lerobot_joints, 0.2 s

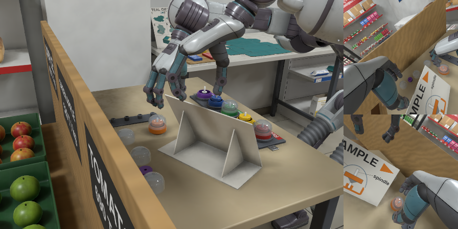R joints 133 25 -89 91 70 -69 51, 846 71 113, -1 0 -100, 94 35 -1, 66, tips 22 14 153, 30 101 155, 6 102 155. L joints 145 52 -93 89 87 -68 26, 867 284 219, -1 -1 -100, -97 23 1, 67, tips 22 -14 153, 30 -101 155, 6 -101 155. Torso joints 294. Base. Camera 1214 885 477, -38 -82 -43, -91 42 1
{"right_j1.pos": 133.2, "right_j2.pos": 24.8, "right_j3.pos": -89.2, "right_j4.pos": 91.3, "right_j5.pos": 69.9, "right_j6.pos": -69.2, "right_j7.pos": 50.7, "right_grip.pos": 56, "right_thumb_x.pos": 21.5, "right_thumb_y.pos": 14.5, "right_thumb_z.pos": 153.4, "right_index_x.pos": 29.6, "right_index_y.pos": 101.0, "right_index_z.pos": 154.6, "right_middle_x.pos": 5.8, "right_middle_y.pos": 101.5, "right_middle_z.pos": 154.9, "left_j1.pos": 144.5, "left_j2.pos": 52.4, "left_j3.pos": -93.3, "left_j4.pos": 89.3, "left_j5.pos": 86.5, "left_j6.pos": -68.5, "left_j7.pos": 26.1, "left_grip.pos": 56, "left_thumb_x.pos": 21.5, "left_thumb_y.pos": -14.3, "left_thumb_z.pos": 153.3, "left_index_x.pos": 30.2, "left_index_y.pos": -101.4, "left_index_z.pos": 155.0, "left_middle_x.pos": 5.9, "left_middle_y.pos": -101.1, "left_middle_z.pos": 154.8, "t1.pos": 294.5, "forward.pos": 0.0, "left.pos": 0.0, "turn_left.pos": 0.0}

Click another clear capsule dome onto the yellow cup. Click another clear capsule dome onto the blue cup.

{"right_j1.pos": 132.0, "right_j2.pos": 22.2, "right_j3.pos": -89.2, "right_j4.pos": 83.9, "right_j5.pos": 70.1, "right_j6.pos": -66.7, "right_j7.pos": 46.2, "right_grip.pos": 56, "right_thumb_x.pos": 21.5, "right_thumb_y.pos": 13.8, "right_thumb_z.pos": 153.4, "right_index_x.pos": 29.6, "right_index_y.pos": 101.3, "right_index_z.pos": 154.6, "right_middle_x.pos": 5.9, "right_middle_y.pos": 101.7, "right_middle_z.pos": 154.9, "left_j1.pos": 142.2, "left_j2.pos": 48.6, "left_j3.pos": -94.6, "left_j4.pos": 82.2, "left_j5.pos": 83.3, "left_j6.pos": -66.1, "left_j7.pos": 28.3, "left_grip.pos": 56, "left_thumb_x.pos": 21.6, "left_thumb_y.pos": -14.4, "left_thumb_z.pos": 153.3, "left_index_x.pos": 30.1, "left_index_y.pos": -102.1, "left_index_z.pos": 154.9, "left_middle_x.pos": 5.9, "left_middle_y.pos": -101.7, "left_middle_z.pos": 154.8, "t1.pos": 295.6, "forward.pos": 0.0, "left.pos": 0.0, "turn_left.pos": 0.0}
